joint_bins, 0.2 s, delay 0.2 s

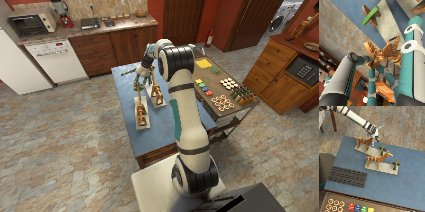R joints 9 42 76 -150 -63 -8, 724 8 314, 11 44 -89, -97 26 1, 23, tips 0 -20 146, 109 -36 132, 10 15 144, -11 16 146, -109 -35 133. Torso joints 839. Base. Camera 13 155 929, 57 -26 -78, -41 -91 0

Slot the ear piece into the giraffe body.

128 127 127 128 127 129 48 128 128 128 129 128 127 128 128 128 128 128 128 128 128 128 128 128 128 128
